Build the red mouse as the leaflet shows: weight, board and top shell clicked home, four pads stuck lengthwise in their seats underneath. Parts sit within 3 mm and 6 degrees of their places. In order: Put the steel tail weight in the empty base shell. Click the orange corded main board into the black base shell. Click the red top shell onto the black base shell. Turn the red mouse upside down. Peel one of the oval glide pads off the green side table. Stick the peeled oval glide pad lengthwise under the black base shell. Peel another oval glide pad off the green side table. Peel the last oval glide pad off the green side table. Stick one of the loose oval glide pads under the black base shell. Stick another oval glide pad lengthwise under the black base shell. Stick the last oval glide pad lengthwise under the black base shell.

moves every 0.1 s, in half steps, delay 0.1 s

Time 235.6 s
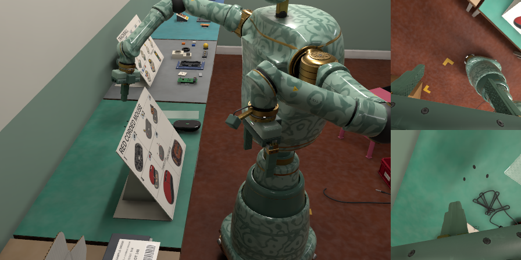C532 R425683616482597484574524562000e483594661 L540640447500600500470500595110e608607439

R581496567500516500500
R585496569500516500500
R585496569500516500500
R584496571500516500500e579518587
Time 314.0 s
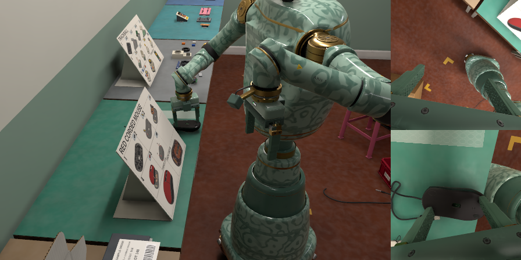C532 R491709605507600503597493523082e518653671 L540628447500600500470500595110e608595439

R500502500
R500496500
R502484500
R502474500
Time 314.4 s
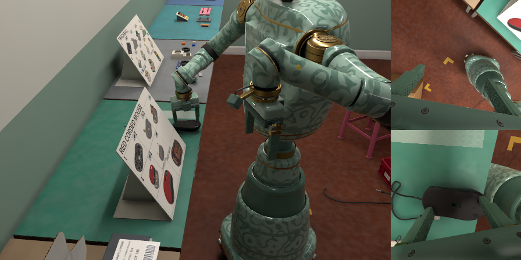C532 R491709605507600503597492523082e518653671 L540628447500600500470500595110e608595439

R500472500
R498474500
R500484500
R500494500
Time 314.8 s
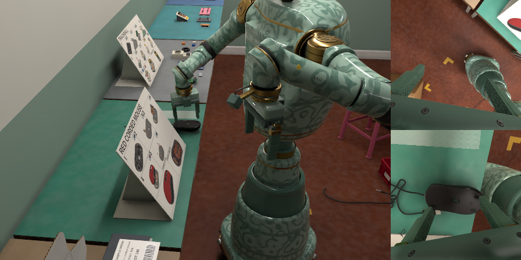C532 R491704605507600503597493523082e516651672 L540627447500600500470500595110e608595439

hold
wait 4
R500500498
hold
hold
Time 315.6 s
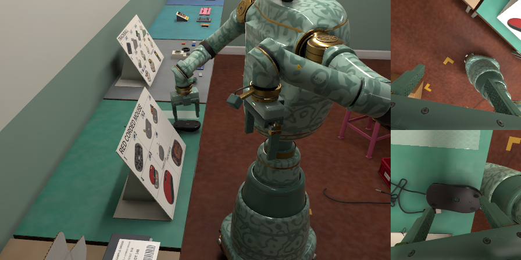C532 R491703605507600503597492523082e515650672 L540628447500600500470500595110e608595439

hold
R482496502500496502500
R457492504500492506481
R429492506497486510500e491500489
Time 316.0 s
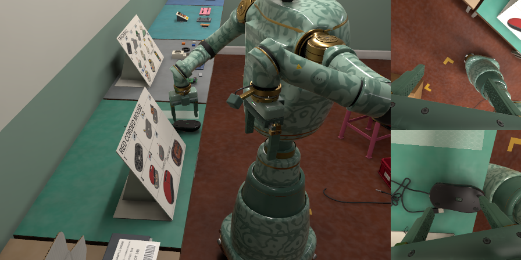C532 R488702605506600503596494525082e515650672 L540628447500600500470500595110e608595439

R405496506495482512473e489504483
R393498509495480514500e484502479
R389498509495478514478e480500476
R389498509495478514500
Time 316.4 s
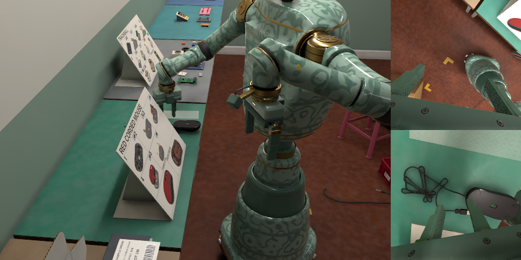C532 R468701606498600499592502538026e512650668 L540628447500600500470500595110e608595439

R391498509495478514481
R391496509493480515500
R391496507491480513500
R391500507491478513500
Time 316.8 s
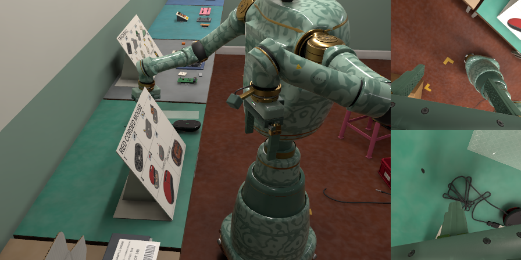C532 R444701608489599493584513552000e506649661 L540628447500600500470500595110e608595439

R393508507491478513500
R403528508491480513500
R419546505493482513500
R453550504495486512500
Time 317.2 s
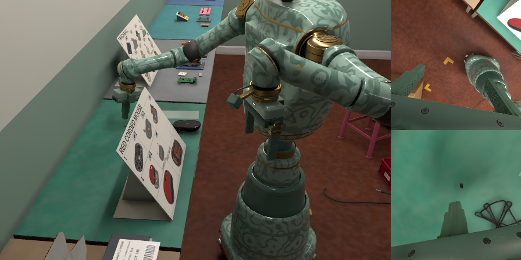C532 R422705608483597484574523563000e498645651 L540628447500600500470500595110e608595439

R484546503497492508500
R498526502
R500508500
hold
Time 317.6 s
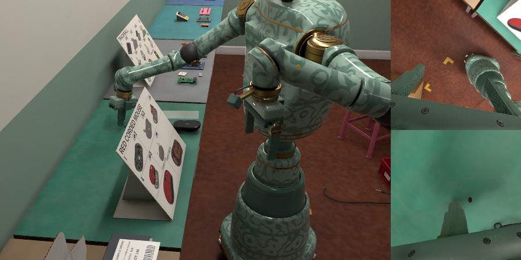C532 R418713609480596481569527567000e496645645 L540628447500600500470500595110e608595439

R500500500
R500502500
R500512502
R500520502
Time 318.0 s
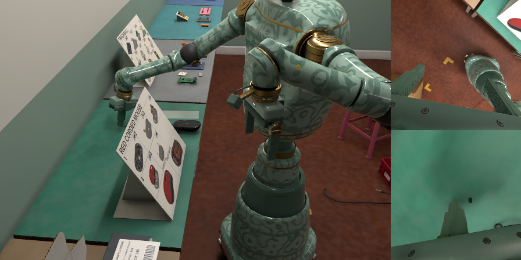C532 R418713609480596481570527566000e496645645 L540628447500600500470500595110e608595439

R502522502500502500500
R502516502
R502510500
hold
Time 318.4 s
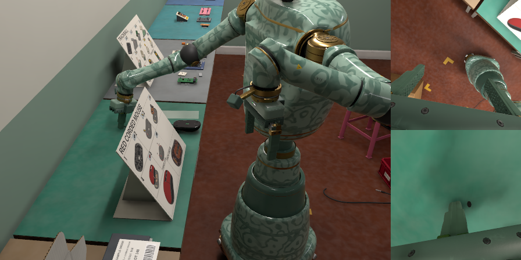C532 R418716609480596481570528566000e496646643 L540627447500600500470500595110e608595439

hold
R504508502
R506508504
R507508507
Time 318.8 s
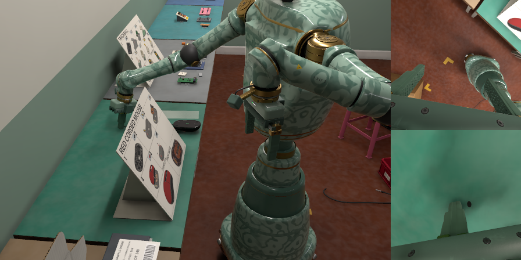C532 R418716609480596481570528566000e496646643 L540628447500600500470500595110e608595439

R509508509
R511508511
R511508511
R511508511
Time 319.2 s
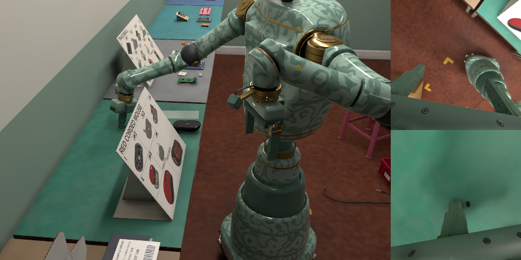C532 R418716609479596481570529566000e497646644 L540628446500600500470500595110e608595439

R511508511
R511508513
R513508513
R513508513
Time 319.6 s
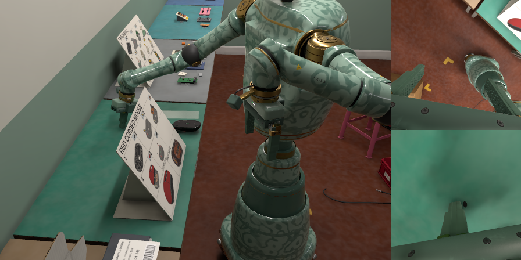C532 R419716610479596480570529565000e498647646 L540628446500600500470500595110e608595439

R511508513
R511508513
R513508513
R515508515
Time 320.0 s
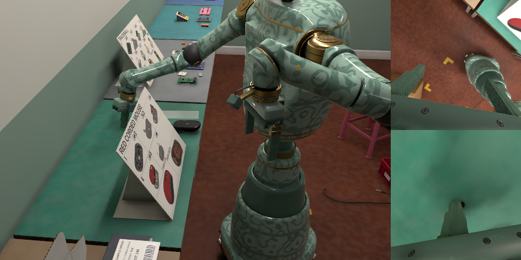C532 R420717611479596480570529565000e499648648 L540628447500600500470500595110e608595439

R517508515
R519506518
R520506520
R522506522502502498500
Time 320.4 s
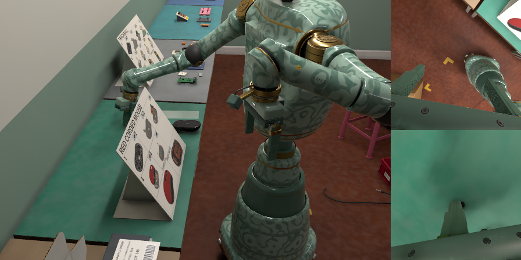C532 R423717614479596480570529565000e501649651 L540628447500600500470500595110e608595439

R522506522502506498500
R524506524502512498500
R526506524502516498500
R526506522502520498500
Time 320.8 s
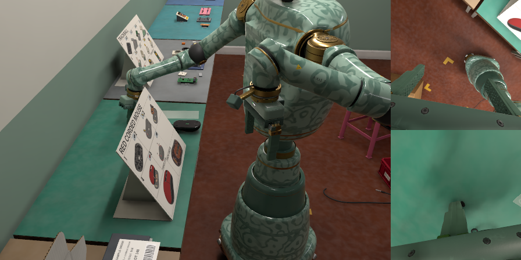C532 R426717617478596481573529562000e504650657 L540628447500600500470500595110e608595439

R526506522502524498500
R526506522502530498500
R524506520500536498500
R523506518500538500500
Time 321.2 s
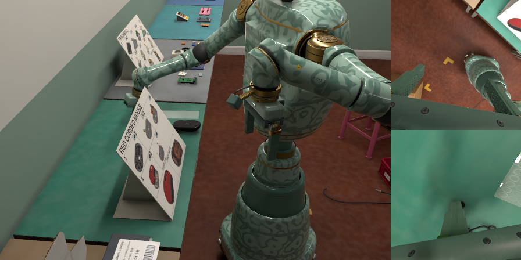C532 R431717621475596487585528544000e509651662 L540628447500600500470500595110e608595439

R521504514500538500500
R521504512500540498500
R517504509500540498500
R517504507502540500500
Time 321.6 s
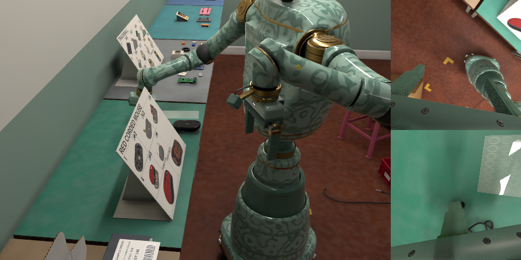C532 R435717624472596494594528518000e512653664 L540628447500600500470500595110e608595439

R520504506502536500500
R520504504500522498500
R518504501
hold
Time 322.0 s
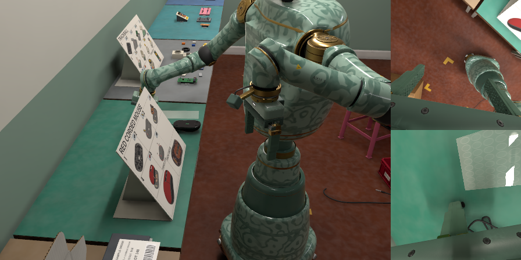C532 R437717625472596500596528498000e514655664 L540628447500600500470500595110e608595439

R508504501
hold
hold
hold
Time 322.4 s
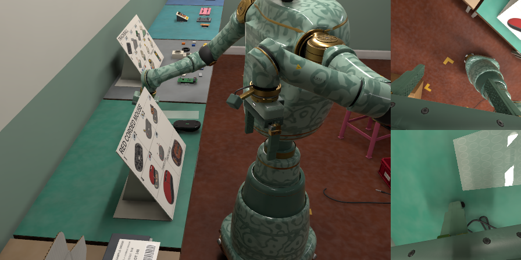C532 R438717625472596500596528498000e515655665 L540628447500600500470500595110e608595439

R508506501501502490500
R512508501499506484500
R514508501
R516508499500502494500
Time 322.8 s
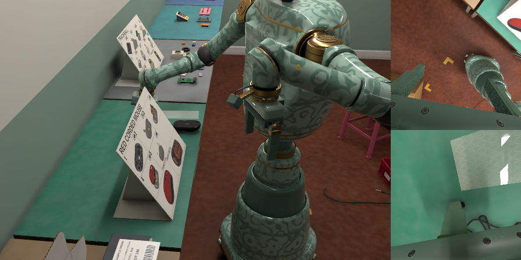C532 R439717625477597501597523495000e514655663 L540628447500600500470500595110e608595439

R522508500
R526508500500502496500
R530508501
R532508499500502498500
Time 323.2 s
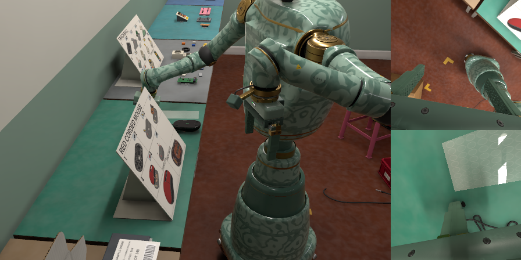C532 R442717625478598501597522493000e515655664 L540628447500600500470500595110e608595439

R538508497500502498500
R540508497500502496500
R540508497
R542508498e523508508
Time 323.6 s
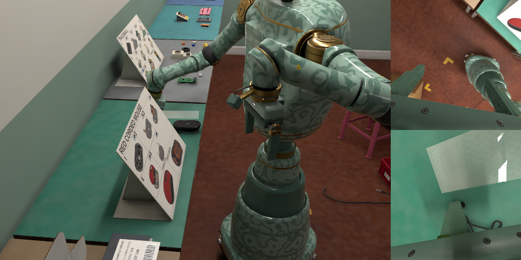C532 R448717624478597501597522491000e519656667 L540628447500600500470500595110e608595439

R542508498500500496500
R542508498
R542508498
R543508496
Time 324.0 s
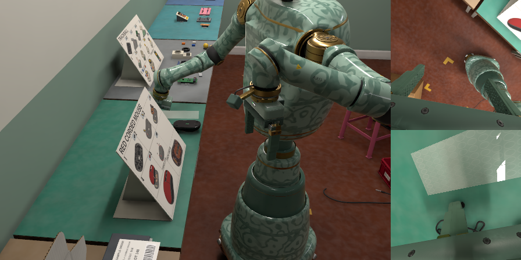C532 R455718624478597501597522491000e523657670 L540628447500600500470500595110e608595439

R541508495
R543508496
R543508496
R542508498
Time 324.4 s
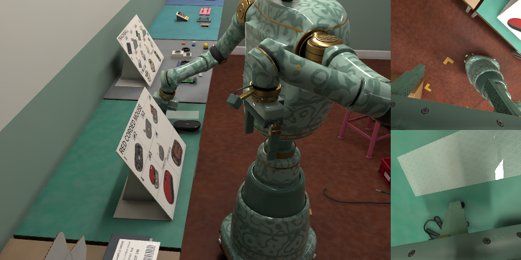C532 R462718623478598501597522491000e527657673 L540628447500600500470500595110e608595439

R542508498
R542508498
R543508496
R543508496
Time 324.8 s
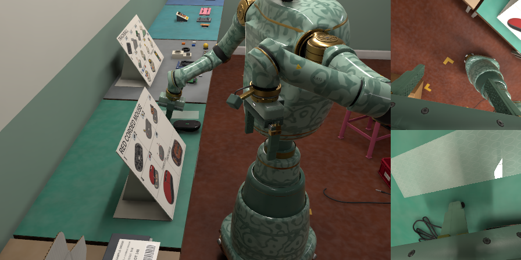C532 R469718622478597501597523491000e531657676 L540628447500600500470500595110e608595439

R542508498
R542508498
R545508496
R545508496
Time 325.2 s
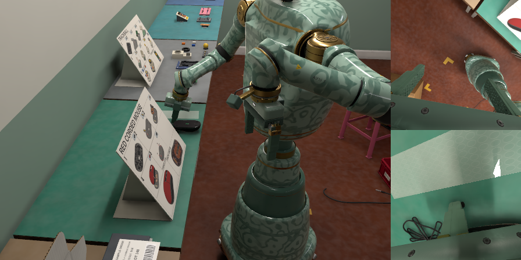C532 R475718622478597501597523491000e535656678 L540628447500600500470500595110e608595439

R544508498500496496500
R542508498500494496500
R543508496502490494500
R545510496502484496500
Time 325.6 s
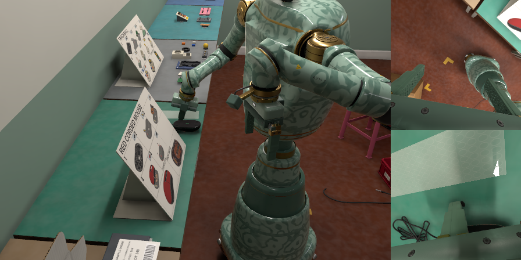C532 R483718621477597501597523493000e538656680 L540628447500600500470500595110e608595439

R544510498500478496500
R546510498500472494500
R546510500500468494500
R544510500500464494500
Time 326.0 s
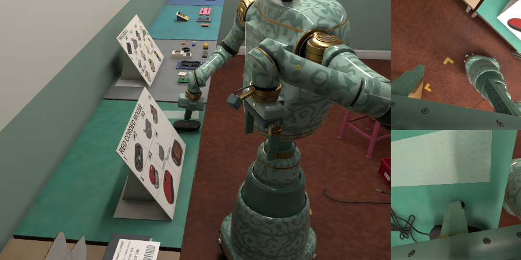C532 R490718620477597498597523510000e540653684 L540628447500600500470500595110e608595439

R540510501502460496500
R536510503502458496500
R532510505502460494500
R532510507500466494500e501482516
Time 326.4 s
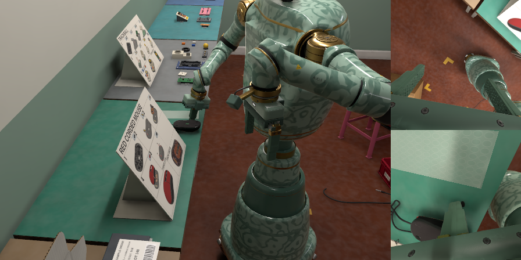C532 R496718620478597492590523537000e540648689 L540628447500600500470500595110e608595439

R529510508501480494500
R527510510
hold
hold
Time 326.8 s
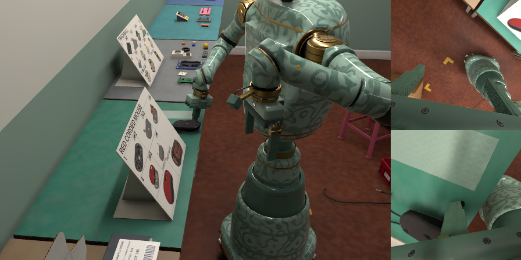C532 R499718621480597489585523547000e540645691 L540628447500600500470500595110e608595439

hold
hold
R515510507504496494500
R519508510505494492500
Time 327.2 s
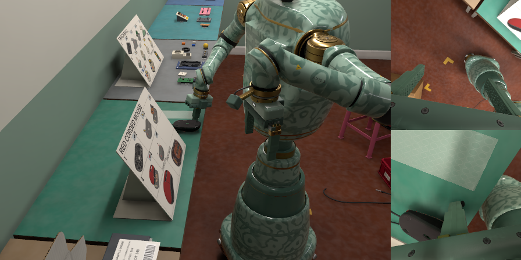C532 R499718621480597489585523547000e540645692 L540628447500600500470500595110e608595439

R521510510504490494500
R521508510502486496500
R523510510502474496500
R523510510502462496500
